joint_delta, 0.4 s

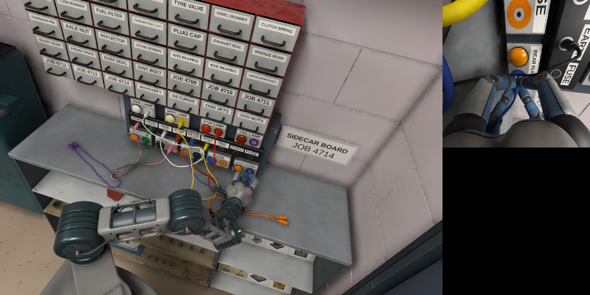R joints -47 108 73 77 -63 -23 -7, 689 -234 755, 98 -9 -16, 5 -70 71, 7, tips 0 -10 155, 11 0 154, 0 16 157, -16 0 156. Torso joints 440. Base. Camera -84 -232 1644, 70 12 -70, 30 -94 14

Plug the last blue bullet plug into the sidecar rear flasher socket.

R485543495524474514469493t500525484i484500491m500478487r517500490 B500500500
